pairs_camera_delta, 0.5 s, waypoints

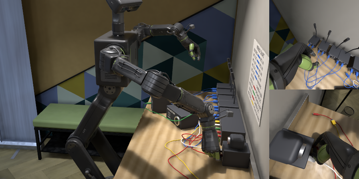R 380 299 1384, 43 74 52, -24 65 -72, 0, tips 14 38 105, 18 57 108, 6 45 62, -10 44 55, -22 42 51. L 390 -196 1964, 19 96 -20, -75 1 -66, 13, tips 15 -27 124, 15 -67 125, 7 -43 74, -10 -40 66, -21 -39 60. Base. Camera 794, 0 -94 -35

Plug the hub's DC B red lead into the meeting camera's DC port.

R: position x=-1 y=+1 z=+1 rotation rx=+0.0 ry=-3.6 rz=-1.4 grip=+8 thumb thumb_x=+2 thumb_y=-8 thumb_z=+1 index index_x=-1 index_y=+7 index_z=-1 middle middle_x=+0 middle_y=-1 middle_z=+5 ring ring_x=+0 ring_y=-2 ring_z=+4 little little_x=+1 little_y=-2 little_z=+4 | L: position x=+3 y=+2 z=-1 rotation rx=+0.1 ry=+0.2 rz=+0.1 grip=-1 thumb thumb_x=+0 thumb_y=+1 thumb_z=+0 index index_x=+0 index_y=+0 index_z=+0 middle middle_x=+0 middle_y=+0 middle_z=+0 little little_x=+0 little_y=+0 little_z=+0 | base forward=+0 left=+0 turn_left=+0.0
